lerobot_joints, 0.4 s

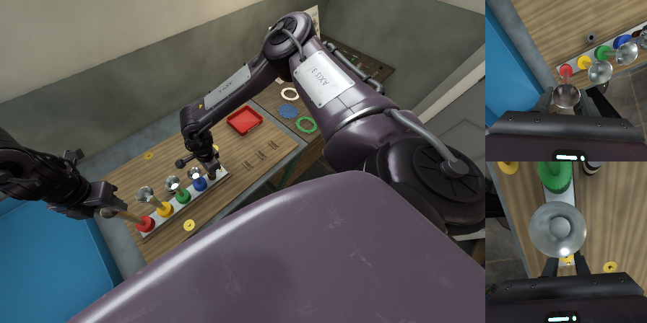R joints 92 21 -128 91 -53 1 -116, 461 -113 97, 0 0 -100, 99 10 0, 29. L joints 111 45 -118 118 -72 7 137, 419 184 260, 0 0 -100, -40 -92 0, 51. Torso joints 908. Camera 113 -36 752, 41 -28 -87, -55 -83 0
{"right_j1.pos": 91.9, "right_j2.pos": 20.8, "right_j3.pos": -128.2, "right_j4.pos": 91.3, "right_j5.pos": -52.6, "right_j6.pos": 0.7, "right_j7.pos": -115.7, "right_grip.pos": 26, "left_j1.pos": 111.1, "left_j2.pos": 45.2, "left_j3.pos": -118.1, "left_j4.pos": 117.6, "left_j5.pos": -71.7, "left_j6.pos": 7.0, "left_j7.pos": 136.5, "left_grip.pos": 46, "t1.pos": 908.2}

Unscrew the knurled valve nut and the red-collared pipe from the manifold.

{"right_j1.pos": 94.7, "right_j2.pos": 19.9, "right_j3.pos": -132.4, "right_j4.pos": 92.6, "right_j5.pos": -48.1, "right_j6.pos": 2.7, "right_j7.pos": -151.8, "right_grip.pos": 40, "left_j1.pos": 108.1, "left_j2.pos": 46.1, "left_j3.pos": -114.3, "left_j4.pos": 117.4, "left_j5.pos": -74.4, "left_j6.pos": 6.2, "left_j7.pos": 167.1, "left_grip.pos": 56, "t1.pos": 907.8}
